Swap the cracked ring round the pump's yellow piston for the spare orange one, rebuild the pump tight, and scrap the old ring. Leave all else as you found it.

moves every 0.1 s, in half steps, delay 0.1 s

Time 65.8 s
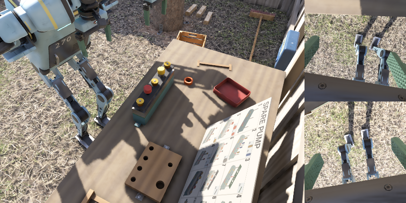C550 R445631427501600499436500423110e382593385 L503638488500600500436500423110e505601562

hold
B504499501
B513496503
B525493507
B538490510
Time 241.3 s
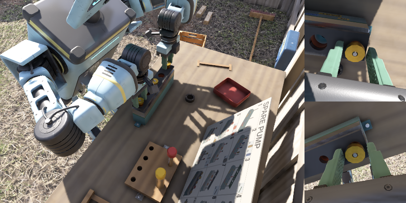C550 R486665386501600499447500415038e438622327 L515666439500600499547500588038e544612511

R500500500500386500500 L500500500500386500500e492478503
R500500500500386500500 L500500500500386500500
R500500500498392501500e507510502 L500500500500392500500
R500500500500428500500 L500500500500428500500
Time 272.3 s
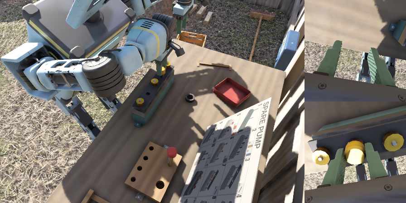C550 R507663426501600499452500412031e465606362 L532646476500600500451500413043e534622546

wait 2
R499516498500500500515
hold
R500512500
hold
R498490501
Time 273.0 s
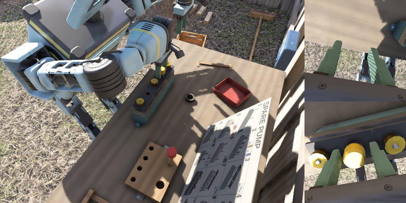C550 R507665426501600499452500412046e465606362 L532646476500600500451500413043e534622546

R500474500
R501452494500500500504e490474503
R500432487e483464501
R502436466
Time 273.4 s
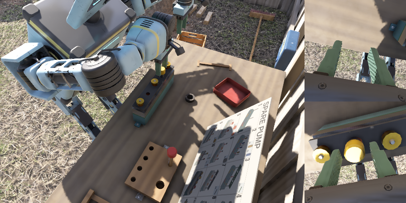C550 R507659425501600499452499412048e464604362 L532646476500600500451500413043e534622546

R503462432
R505486405
R507498391
R506504387
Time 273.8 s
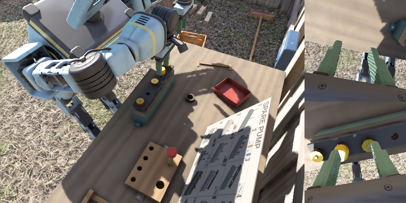C550 R508650413501600499452500412050e458601354 L532646476500600500451500413043e534622546

R505506388e458514442
R505504388e458512449
R506504387e459514453
R506506387e459518456
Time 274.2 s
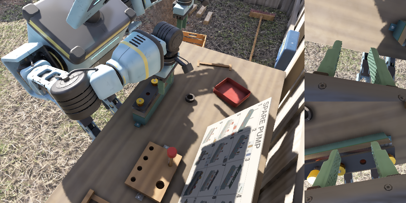C550 R509651389501600499452500412050e449605341 L532646476500600500451500413043e534622546

R506504387e465516464
R506504387e470514470
R506504390
R506504390
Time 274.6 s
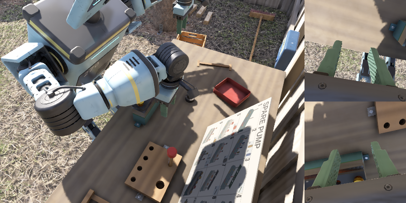C550 R510652364500600499452500412050e441608333 L532646476500600500451500413043e534622546

R506506390
R505508398
R505516418
R503524445
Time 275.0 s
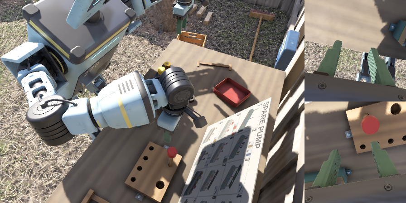C550 R512653341500600500452500412050e437612329 L532646476500600500451500413043e534622546

R502526473
R501518492
hold
hold
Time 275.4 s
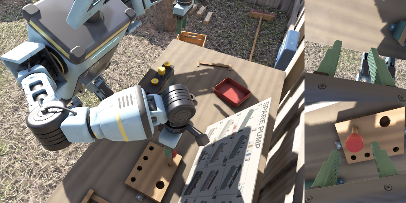C550 R512657333500600499452499412050e436615327 L532646476500600500451500413043e534622546

R501500502
hold
hold
R498512501
R498524501
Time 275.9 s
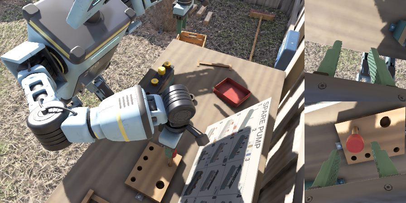C550 R512658333500600499452499412050e436615327 L532646476500600500451500413043e534622546

R498534501
R500536500
R500532500e498508497
R500522500
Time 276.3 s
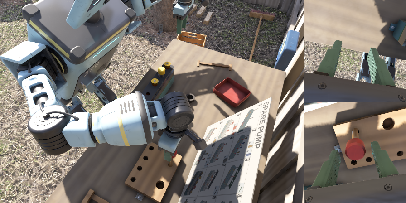C550 R512665334500600499452499412050e436618326 L532646476500600500451500413043e534622546

R500510500
hold
hold
R500500500501500502460
R500500500501500502460
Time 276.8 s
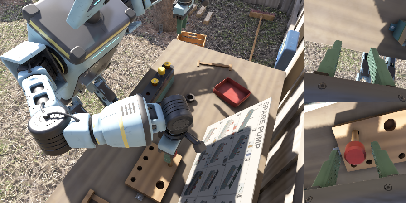C550 R512667334500600499452499412050e435618326 L532646476500600500451500413043e534622546

R501500502500500500460
R500500500500500500468
hold
hold
hold
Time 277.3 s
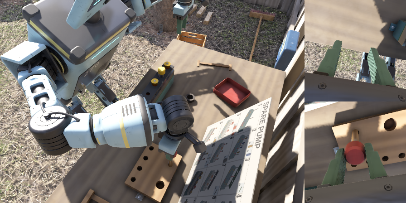C550 R512667334500600500452500412031e436618326 L532646476500600500451500413043e534622546

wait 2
R500486500 L502510486500500500515
R501468502 L504520466500502500500e511492479
R499440506 L507534440500504500500e523492455
R497422515 L511546419500506500500
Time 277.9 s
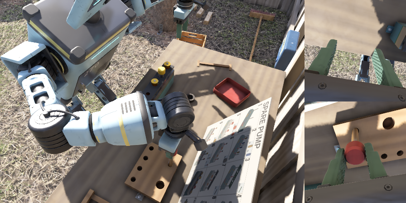C550 R512663334500600500452499412031e436617327 L533649471500600500450500413058e536621544

R489428541 L512554407500508500500
R479448569 L513556402500508500500
R473462586 L513556402497508500500
R471468593 L513556402497508500500
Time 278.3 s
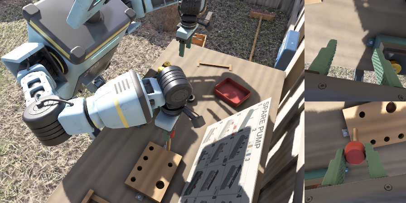C550 R509649344500600499452499412031e435611328 L535660451499600501446500416058e543623527

R471470597e499472511 L513556402499508498500
R471472597e502468516 L513556402499506498500e509514410
R471472597 L513556402499506498500
R471472597 L513554405499508498500
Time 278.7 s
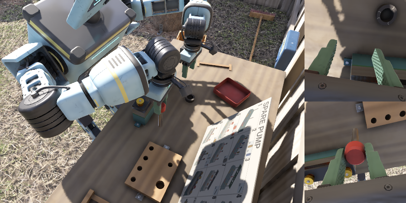C550 R503643365500600499452499412031e435605331 L538672430500600501441500419058e547627508

R471472597 L510554421498508501500
R470472596 L509552443498506501500
R471472593e517466532 L506542468
R473476586e516466533 L501528489499502498500
